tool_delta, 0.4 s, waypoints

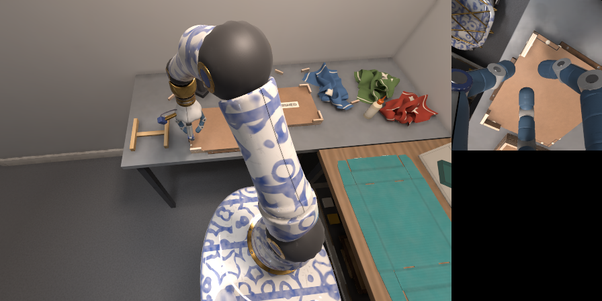R -122 625 434, -1 100 -10, -10 10 99, 28, tips 0 -22 146, 19 11 147, -19 11 147. Base. Head -6 60. Camera 765, 0 87 50, 100 0 0

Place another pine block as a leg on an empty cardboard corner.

R500501500500500500501t500500500i500500500m500500500 B534508453
